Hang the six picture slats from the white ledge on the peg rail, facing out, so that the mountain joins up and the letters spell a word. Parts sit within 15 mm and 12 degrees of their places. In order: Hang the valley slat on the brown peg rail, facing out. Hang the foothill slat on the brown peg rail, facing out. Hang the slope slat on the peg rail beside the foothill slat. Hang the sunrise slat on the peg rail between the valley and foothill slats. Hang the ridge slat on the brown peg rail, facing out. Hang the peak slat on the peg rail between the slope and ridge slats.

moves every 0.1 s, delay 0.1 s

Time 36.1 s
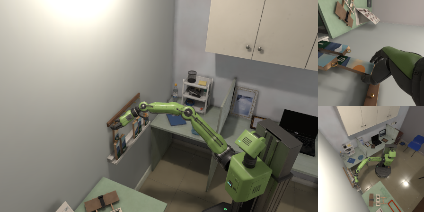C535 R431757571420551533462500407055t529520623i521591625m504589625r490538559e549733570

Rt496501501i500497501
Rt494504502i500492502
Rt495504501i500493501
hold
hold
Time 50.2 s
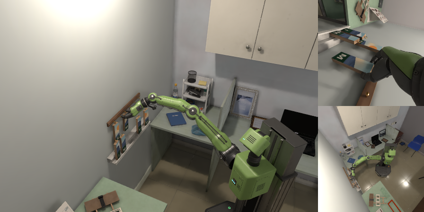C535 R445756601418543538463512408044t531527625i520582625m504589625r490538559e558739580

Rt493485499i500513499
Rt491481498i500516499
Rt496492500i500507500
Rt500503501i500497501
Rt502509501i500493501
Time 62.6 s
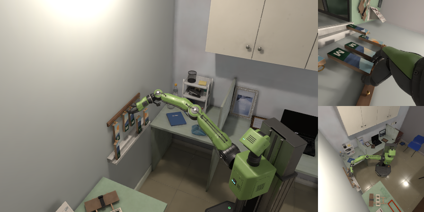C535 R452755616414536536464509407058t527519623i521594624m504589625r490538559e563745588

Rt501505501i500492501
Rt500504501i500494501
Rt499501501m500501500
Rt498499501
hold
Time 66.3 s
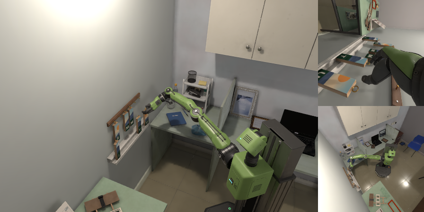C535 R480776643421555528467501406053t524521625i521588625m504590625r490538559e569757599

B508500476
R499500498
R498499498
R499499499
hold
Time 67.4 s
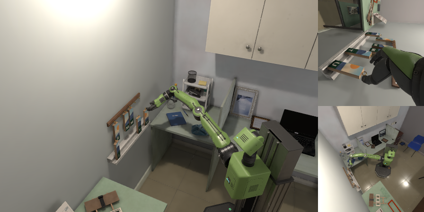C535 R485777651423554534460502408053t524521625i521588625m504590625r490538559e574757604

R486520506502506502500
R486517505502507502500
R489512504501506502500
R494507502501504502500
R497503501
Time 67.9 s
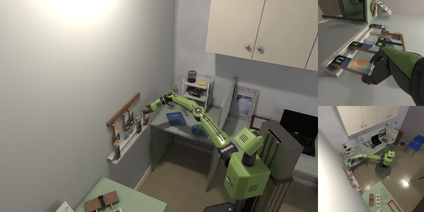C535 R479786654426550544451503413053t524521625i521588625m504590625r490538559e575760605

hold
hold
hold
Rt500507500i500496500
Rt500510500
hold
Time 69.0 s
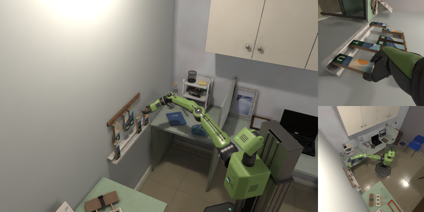C535 R478787655426549545450503414043t524530625i521587625m504590625r490538559e575761605

Rt500508497i500487500
Rt501507497i500484500
hold
hold
R501495500502499500500
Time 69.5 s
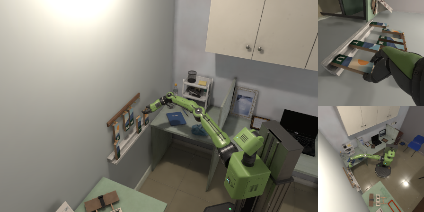C535 R478787655426549545450503414044t524528625i521584626m504590625r490538559e575761605

R502489499504497501500
R504483498505495501500
R507480497504494501500
R513481494499492500500
R519482489495491498500
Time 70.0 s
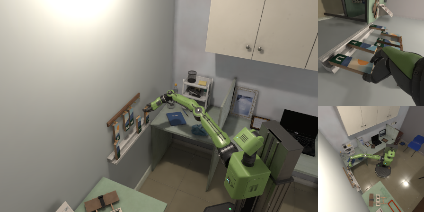C535 R479781654422546543455507411044t524528625i521583626m504590625r490538559e575759604

R517480480493489496500
R511476469494488494500
R502474459495488491500
R495473453497489490500
R490475450499490490500
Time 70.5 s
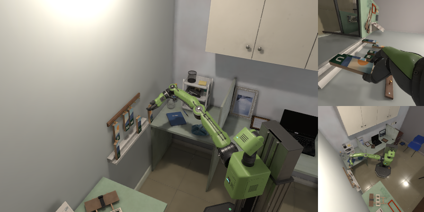C535 R485770641420556522474501403044t524528625i521583626m504590625r490538559e574753602

R488476449500492490500
R487477448501493491500
R488478449501494491500
R490480454502495492500
R492483460502496494500
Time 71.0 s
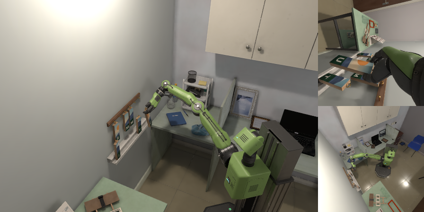C535 R479758614429570511489505401044t524528625i521583626m504590625r490538559e568739592

R494489472502498496500
R497493483501499498500
R499497492
hold
hold
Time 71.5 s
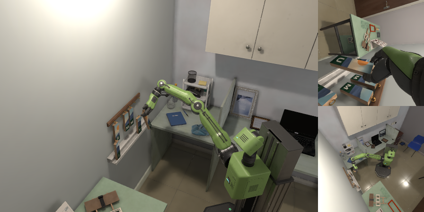C535 R477752601434574511493508401044t524528625i521583626m504590625r490538559e567732586

hold
hold
hold
hold
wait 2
B499500505
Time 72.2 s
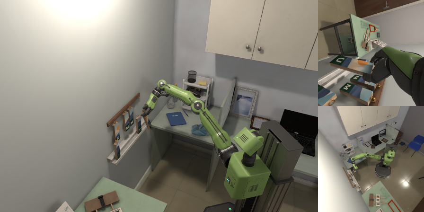C535 R477752601434574511493508401044t524528625i521583626m504590625r490538559e567732586

B496500519
B491500538
R500499498 B488499553
R500499497 B486499560
B487499557
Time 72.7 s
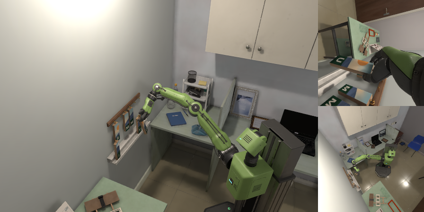C535 R469752583433574503504508400044t524528625i521583626m504590625r490538559e562732580

B490500546
B494500527
R500500501
R501500503
hold
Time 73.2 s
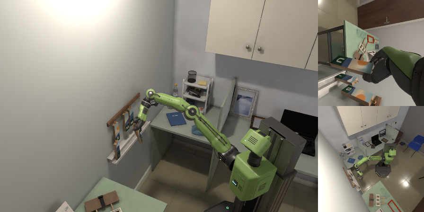C535 R463752563433574496516508402044t524528625i521583626m504590625r490538559e554732570

hold
hold
hold
R500499503499502500500
R499499507498504499500
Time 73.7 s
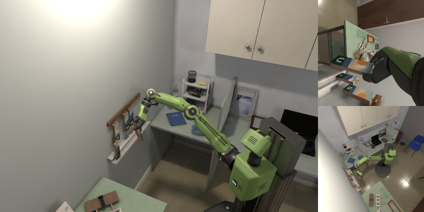C535 R464752565433574496515508401044t524528625i521583626m504590625r490538559e555733571

R497499513496508498500
R495499518495513498500
R491498523494517498500
R488499525494520498500
R480502521496521500500
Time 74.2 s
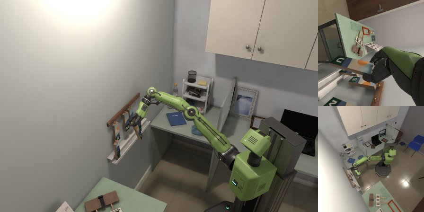C535 R461752574435576504494499400044t524528625i521583626m504590625r490538559e554735572

R472505516500521502500
R470506512503517505500
R473505510505512507500
R480503509505508506500
R488501505504505504500
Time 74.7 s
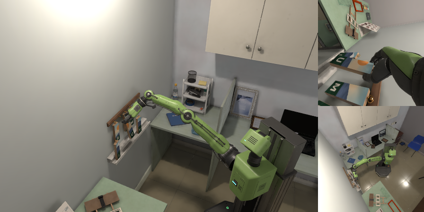C535 R448755583435572524464499407044t524528625i521583626m504590625r490538559e549739568

R494500502
hold
hold
hold
hold
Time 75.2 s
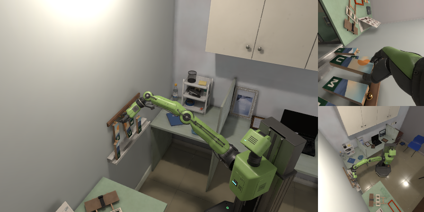C535 R445755584434569528462501408044t524528625i521583626m504590625r490538559e547740567

hold
R500499499
R500499498
hold
hold
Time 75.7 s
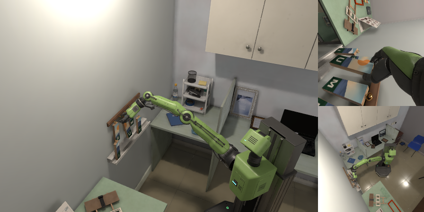C535 R445755584434569528462501408044t524528625i521583626m504590625r490538559e547739567

hold
R499500500501500502500
R497500501501499503500e502499503
R493501503502499506500
R490501505504499509500
R489503505505500509500
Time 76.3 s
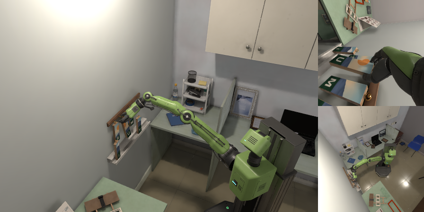C535 R443755584429564529463501407044t524528625i521583626m504590625r490538559e549739570

R489502504505501508500
R493501503504500507500
R497500502503499506500
R499501501501499505500
R499502500500499503500
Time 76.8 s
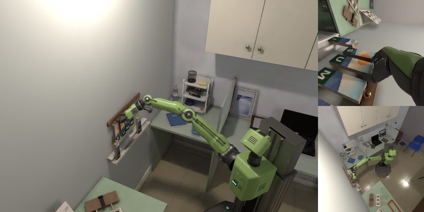C535 R439755586422553533463503407044t524528625i521583626m504590625r490538559e551739572

R500502499
hold
hold
hold
hold
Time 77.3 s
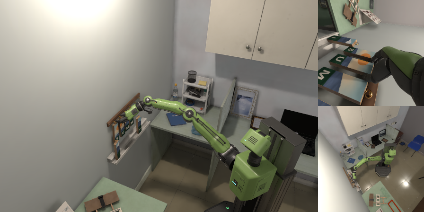C535 R438756586420551532464502407044t524528625i521583626m504590625r490538559e552739574

hold
hold
hold
hold
hold
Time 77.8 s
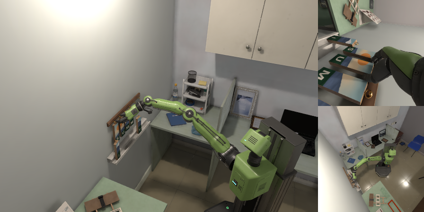C535 R438756586420551532464502407044t524528625i521583626m504590625r490538559e552739574

Rt501498500i500504500
Rt503498500i500507500
Rt505498500i500509500
Ri500505500
Rt498499500i500498500
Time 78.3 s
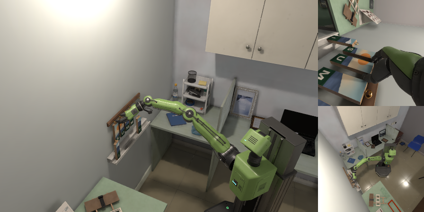C535 R439756586420551532464502407049t527526624i521589626m504590625r490538559e552739574

Rt495500500i500495500
hold
Rt497500500
hold
hold
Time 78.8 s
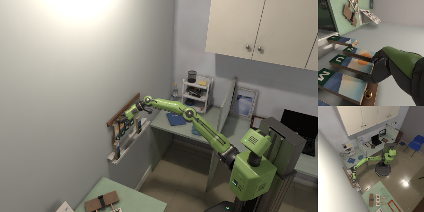C535 R438756586420551532464502407048t524525625i521586626m504590625r490538559e552739574

hold
hold
R500495499
R501491499501500499500
R503488498501500498500
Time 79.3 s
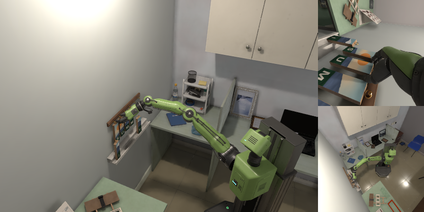C535 R438755586420551532463502407048t523525625i521586626m504590625r490538559e552739573

R506488496500498497500
R513489494498495495500
R519492493496493494500
R521500496495492492500i500500499
R521510502496493491500
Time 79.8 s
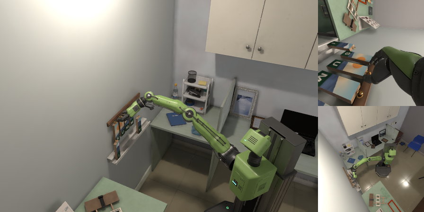C535 R444750584422557526470502405048t523525625i521586626m504590625r490538559e552737571

R519522513497494491500
R517531523497497492500
R515537530497499493500
R513537532498501494500
R510533529499502496500
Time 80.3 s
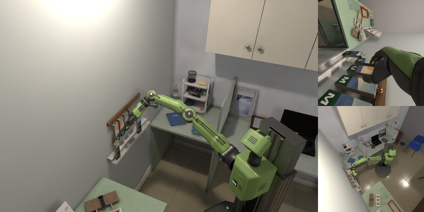C535 R453762591429569516477500403048t523525625i521586625m504590625r490538559e552743577

R508527524500503497500
R506518517500502497500
R504511510
R502505504500501499500
hold
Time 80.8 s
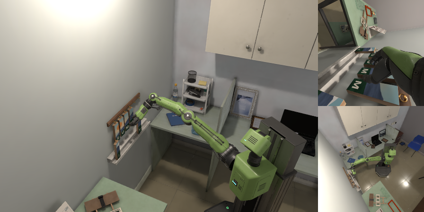C535 R458775603434573518474500403048t523525625i521586625m504590625r490538559e552751581

hold
hold
B500500499
B500500489
B500500472
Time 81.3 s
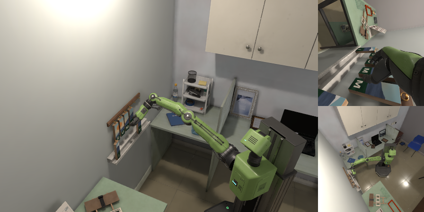C535 R458776603434573518474500404048t523525625i521586625m504590625r490538559e552751581

R501499502 B500500458
R502499503 B500500456
B500500468
hold
R498500497
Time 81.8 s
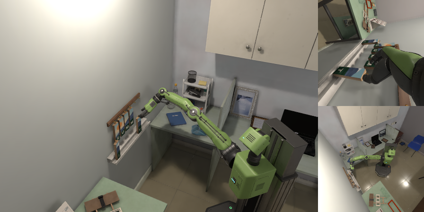C535 R474776627437573526461500408048t523525625i521586625m504590625r490538559e563751592

hold
hold
hold
Rt499493500i500503500m500498500
Rt501496500
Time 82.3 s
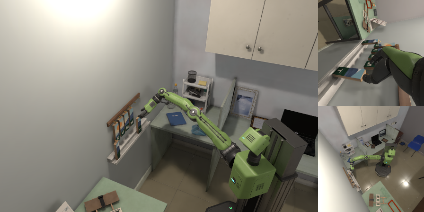C535 R472776626437573526462500408048t523525625i521586625m504590625r490538559e563751592

hold
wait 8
R501500501
hold
hold
hold
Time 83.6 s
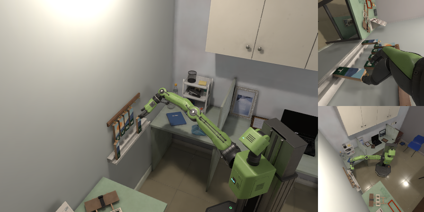C535 R473776626437573526462500408053t524521625i521589625m504588625r490538559e563751592

R498503500501500501500
R495507502502501501500
R490514504503502503500
R487519505503503504500
R486519506503504505500
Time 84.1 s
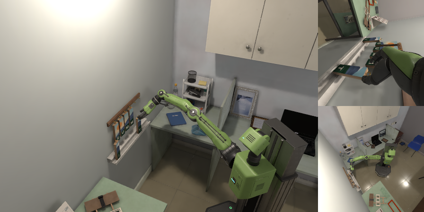C535 R470780627435570530460502408053t524521625i521589625m504588625r490538559e564752593

R487517506503504506500
R490512504503503505500
R494507503502502503500
R497502501
R499500500
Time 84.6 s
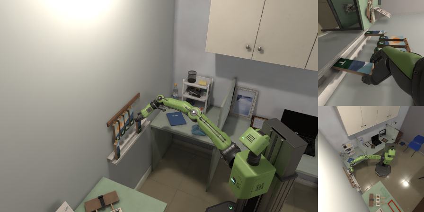C535 R464787630432564537455503411053t524521625i521589625m504588625r490538559e565754595

R500499500500500500500
hold
R500500500t500501500i500495500
Rt500509500
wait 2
Rt500505500i499499500
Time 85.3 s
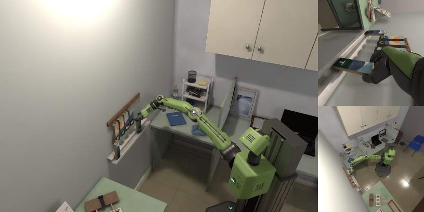C535 R464787630432564537454503411045t524527625i521585625m504588625r490538559e565754595

Rt500507499i499498501
Rt501508499i499496501
Rt502507499i499494501
Rt504506499i500491500
Rt505505498i500489499
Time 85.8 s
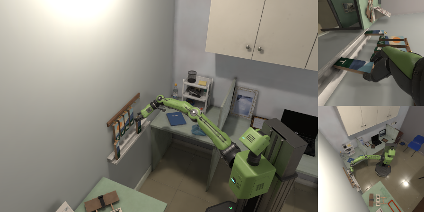C535 R464786630432564537454503411042t524530625i520587626m504588625r490538559e565754595

hold
hold
hold
R500496499502499500500
R500492499504497499500
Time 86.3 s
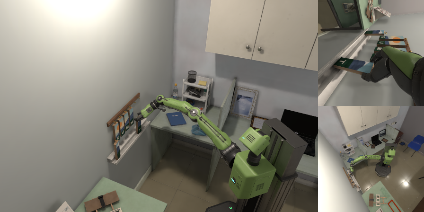C535 R464786630432564537455503411043t528528625i521583625m504588625r490538559e565754595

R501485498506495499500
R504481497507493499500
R510481496503492499500
R516483494499491498500
R524479491496488498500
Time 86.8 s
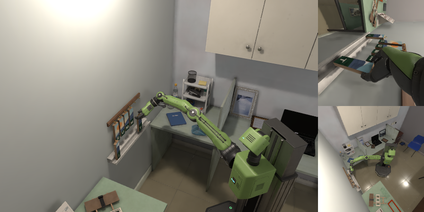C535 R466779628430562535464511407043t530528625i520583625m504588625r490538559e563752593

R531473488496484499500
R532465489499482503500
R530459492502483507500
R525460495502486510500
R521466497501489510500
